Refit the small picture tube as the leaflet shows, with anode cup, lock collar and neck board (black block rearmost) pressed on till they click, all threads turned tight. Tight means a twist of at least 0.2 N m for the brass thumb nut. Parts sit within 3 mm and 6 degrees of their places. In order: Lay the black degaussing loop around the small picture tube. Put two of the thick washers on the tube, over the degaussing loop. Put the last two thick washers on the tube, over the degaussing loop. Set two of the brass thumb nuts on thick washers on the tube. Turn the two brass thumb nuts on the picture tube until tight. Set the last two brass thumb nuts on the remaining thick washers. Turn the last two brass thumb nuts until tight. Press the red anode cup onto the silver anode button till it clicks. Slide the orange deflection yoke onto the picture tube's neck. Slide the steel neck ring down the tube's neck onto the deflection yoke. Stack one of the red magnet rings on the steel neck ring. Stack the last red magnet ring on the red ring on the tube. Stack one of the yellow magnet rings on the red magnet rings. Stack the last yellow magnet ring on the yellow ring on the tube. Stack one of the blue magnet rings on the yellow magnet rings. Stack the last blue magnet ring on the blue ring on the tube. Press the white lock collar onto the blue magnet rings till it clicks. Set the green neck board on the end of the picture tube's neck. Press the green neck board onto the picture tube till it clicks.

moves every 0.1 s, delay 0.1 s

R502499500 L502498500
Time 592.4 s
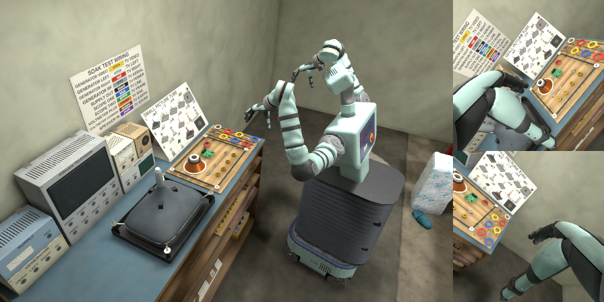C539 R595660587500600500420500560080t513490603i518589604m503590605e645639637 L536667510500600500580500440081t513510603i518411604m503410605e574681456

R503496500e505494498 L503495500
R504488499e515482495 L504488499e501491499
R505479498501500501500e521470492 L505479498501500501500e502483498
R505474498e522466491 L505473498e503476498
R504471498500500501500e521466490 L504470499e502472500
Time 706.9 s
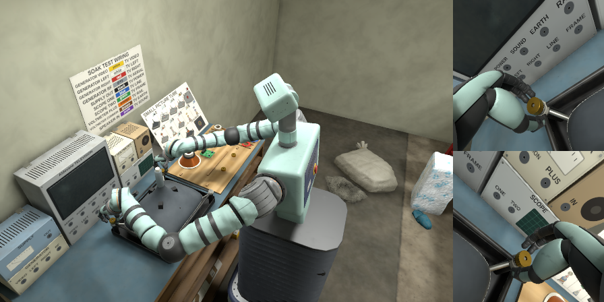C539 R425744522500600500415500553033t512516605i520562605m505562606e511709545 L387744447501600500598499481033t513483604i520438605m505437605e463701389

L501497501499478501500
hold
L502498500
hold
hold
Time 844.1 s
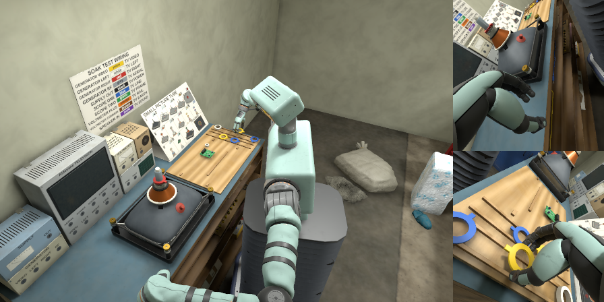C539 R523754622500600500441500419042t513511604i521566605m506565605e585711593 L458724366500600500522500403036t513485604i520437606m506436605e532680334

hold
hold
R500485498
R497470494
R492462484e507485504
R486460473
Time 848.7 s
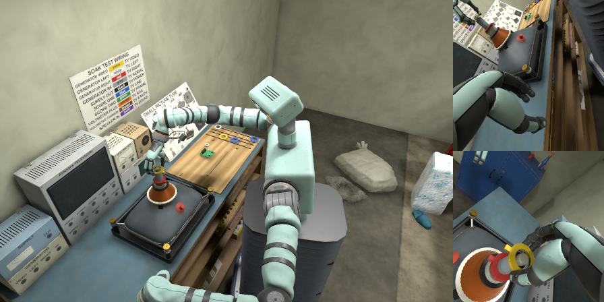C539 R436694469500600500440500420042t513511604i521566605m506565605e487679545 L458725365500600500522500403036t513485604i520437606m506436605e532679334

R501517501
R501520501
R501518501
R502512501
R502506501
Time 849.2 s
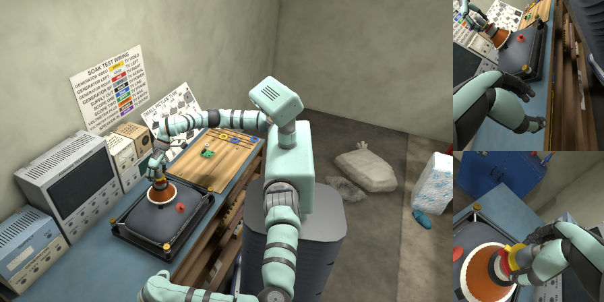C539 R436704469500600500440500420042t513511604i521566605m506565605e488685546 L458725365500600500522500403036t513485604i520437606m506436605e532679334

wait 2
Rt500508499i499496499m500497499
Rt500503500i500499500m500499500
Rt500499500i500501500m500501500
Rt500499500i500501500m500501500
Rt500498500i500502500m500502500
Rt500498500i500503500m500503500
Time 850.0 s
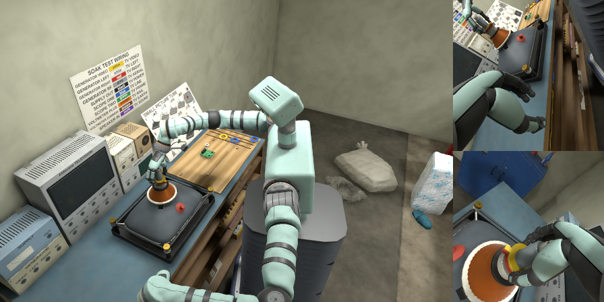C539 R436705469500600500440500420048t513508604i521569605m506568605e488685546 L458725365500600500522500403036t513485604i520437606m506436605e532679334

Rt500497500
Rt500499500i500503500m500503500
R501496501
R501484501t500501500i499501500
R502471501
R503459504
R506454510
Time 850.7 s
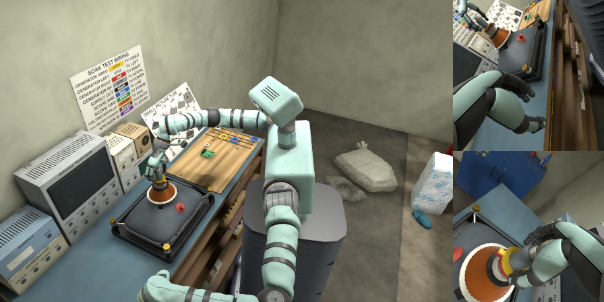C539 R436697469500600500440500420050t513507604i520571605m506570605e487678546 L458725365500600500522500403036t513485604i520437606m506436605e532679334

R514467525
R521485541
R524495550
R524499551e521508542
R523502550e523510539
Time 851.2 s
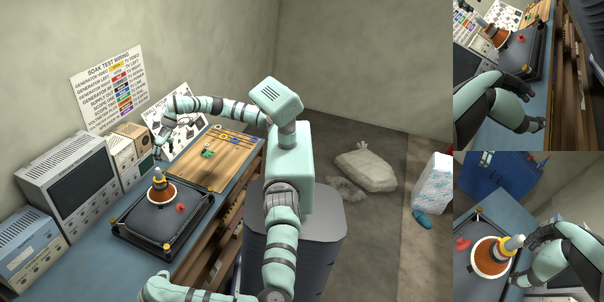C539 R445686488499600500440499420050t513508604i520571605m506570605e495675565 L458724366500600500522500403036t513485604i520437606m506436605e532679334

R523504549
R522506550
R521508551
R521510550
R522512550
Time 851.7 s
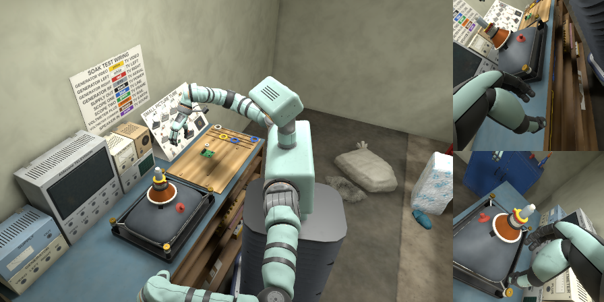C539 R456689514499600500440499420050t513508604i520571605m506570605e513679586 L458725365500600500522500403036t513485604i520437606m506436605e532680334

R521513550e541510527
R521514549e540510522
R520516549
R521518548
R521519548
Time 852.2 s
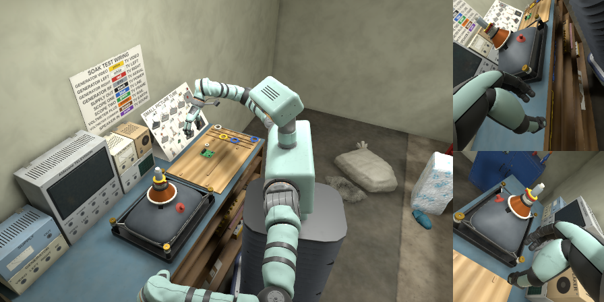C539 R467697541499600500440499420050t513508604i520571605m506570605e537683598 L458725365500600500522500403036t513485604i520437606m506436605e532680334

R520519548
R520521547e538505507
R520523547e535509504
R520524546e532510502
R520524545e527511500
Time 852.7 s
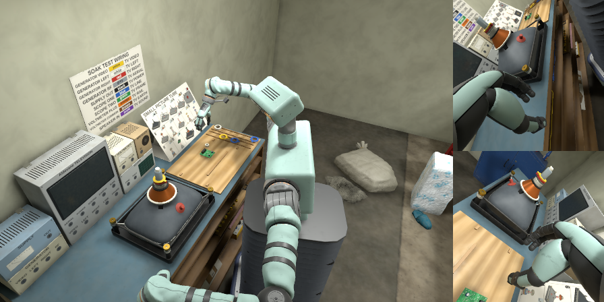C539 R477708566499600499440499420050t513508604i520571605m506570605e559687602 L458724366500600500522500403036t513485604i520437606m506436605e532679334

R519525545
R519526545501499499500
R519528544
R519529543
R519529543
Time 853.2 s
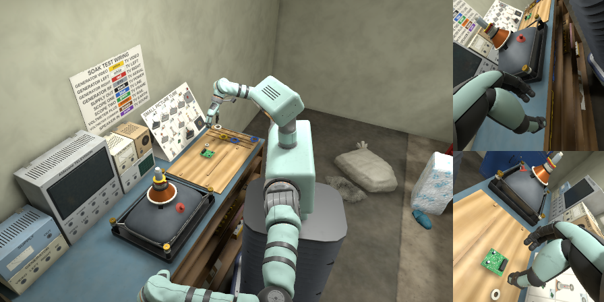C539 R487723590500600499441499419050t513508604i520571605m506570605e570695601 L458724366500600500522500403036t513485604i520437606m506436605e532679334

R519529542
R518530541
R518533540
R515539534
R512542525
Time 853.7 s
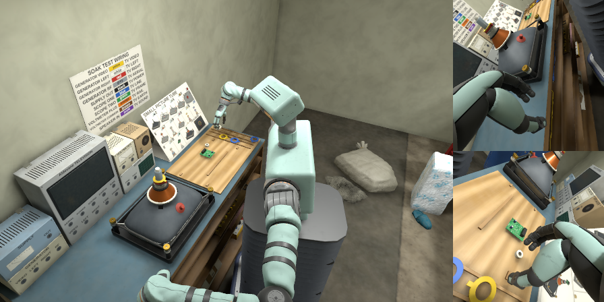C539 R496740612500600499441499419050t513508604i520571605m506570605e571703599 L458724366500600500522500403036t513485604i520437606m506436605e532679334

R508538514
R504530506e494520492
R502516501
hold
R501500500
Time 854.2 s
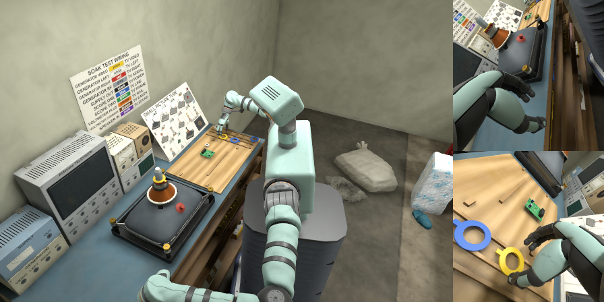C539 R499755618500600500441500419050t513508604i520571605m506570605e568710596 L458724366500600500522500403036t513485604i520437606m506436605e532679334

hold
hold
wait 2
R501505498
R501512497
R500513499
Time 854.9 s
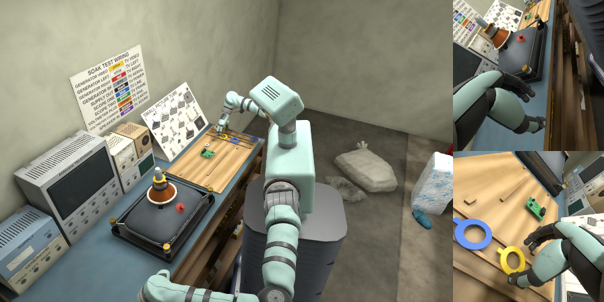C539 R499757617500600500441500419050t513508604i520571605m506570605e568712595 L458724366500600500522500403036t513485604i520437606m506436605e532679334

R500511500
R501507499
hold
hold
hold
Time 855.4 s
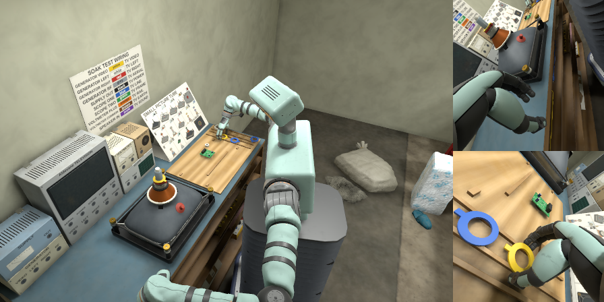C539 R499762617500600500441500419050t513508604i520571605m506570605e567713594 L458724366500600500522500403036t513485604i520437606m506436605e532679334

Rt500505500i500494500m500495500
hold
Rt500505500m500495500
Rt500501500i500500501m499500500
Rt500505500i500499500m500498500
Rt501509499i500496500m500496499
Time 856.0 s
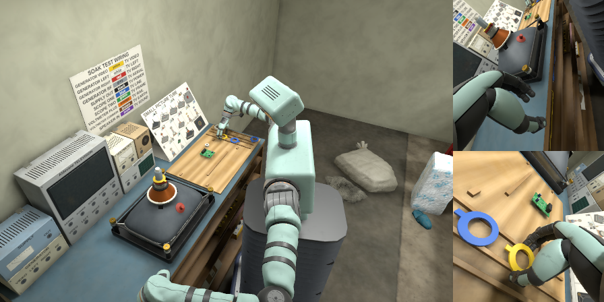C539 R498762617500600500441500419044t513510605i520567605m506567605e567713594 L458724366500600500522500403036t513485604i520437606m506436605e532679334

R501494500t501510499i499495499m500495499
R501487500t501510499i499494500m500494499
R501482500i499494499
R500482500
R501486500t500510499
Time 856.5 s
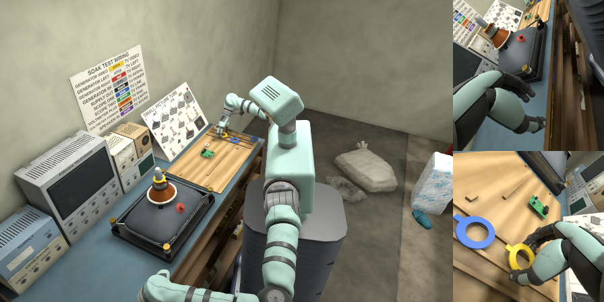C539 R499757617500600500441500419042t513512605i520566605m505566605e568710596 L458724366500600500522500403036t513485604i520437606m506436605e532679334

hold
hold
hold
hold
R500484498
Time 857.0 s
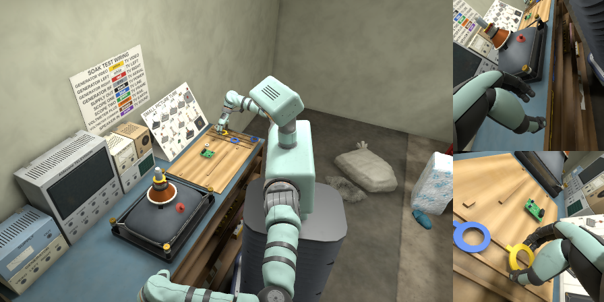C539 R499754617500600500441500419042t513511605i520566605m505566605e569709596 L458724366500600500522500403036t513485604i520437606m506436605e532679334

R498470494
R495462483
R490460473
R486465463
R483473456499500501500
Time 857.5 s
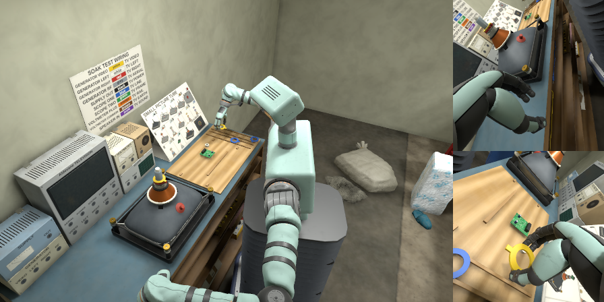C539 R494736606500600501441501419042t513511605i520566605m505566605e571701599 L458724366500600500522500403036t513485604i520437606m506436605e532679334

R482477453
R481478453
R481478452e485496502
R482478452
R482478452
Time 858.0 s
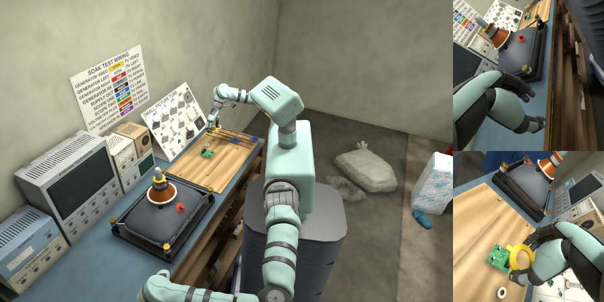C539 R483725580500600501441501419042t513511605i520566605m505566605e566696601 L458724366500600500522500403036t513485604i520437606m506436605e532679334

R481478453
R481478453
R481479452e465498497
R481478452
R481478452499499502500
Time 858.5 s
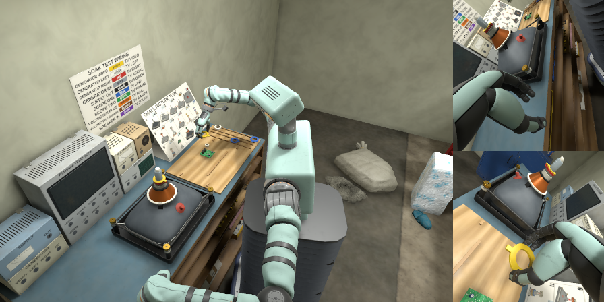C539 R473714554500600501441501419042t513511605i520566605m505566605e548692600 L458724366500600500522500403036t513485604i520437606m506436605e532679334

R482478453
R482478453
R481478452
R481477451500500501500e451495477
R482477452e453494474
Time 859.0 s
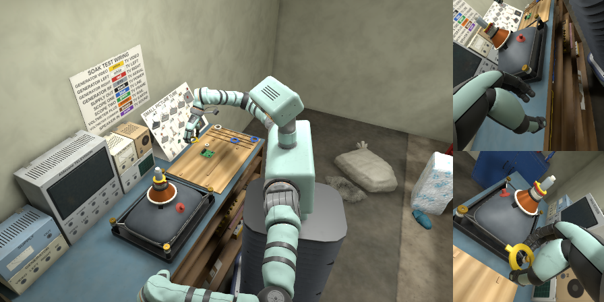C539 R462703528500600501442501419042t513511605i520566605m505566605e524688592 L458724366500600500522500403036t513485604i520437606m506436605e532679334

R482478452
R482478453
R481477453
R481478452
R482479452
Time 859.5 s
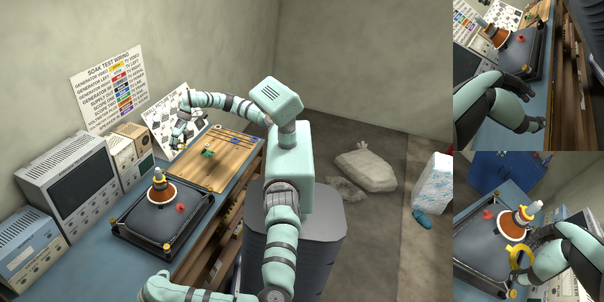C539 R453693505500600502442501419042t513511605i520566605m505566605e506682579 L458725365501600500522500403036t513485604i520437606m506436605e532679334

R481481452e469488457
R480484452e472490454
R479490451e476492452
R479495453
R483500462
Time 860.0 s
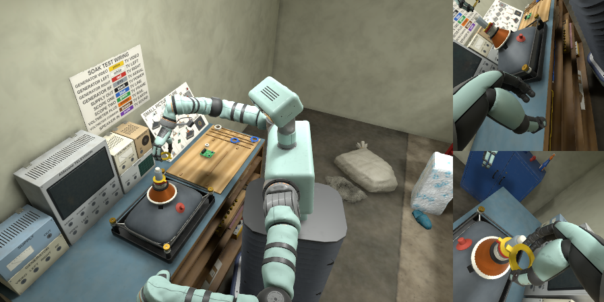C539 R440686476500600501442501419042t513511605i520566605m505566605e488674550 L458725365501600500522500403036t513485604i520437606m506436605e532679334

R488503474
R495502487
hold
R501499501
R501498501500500501500
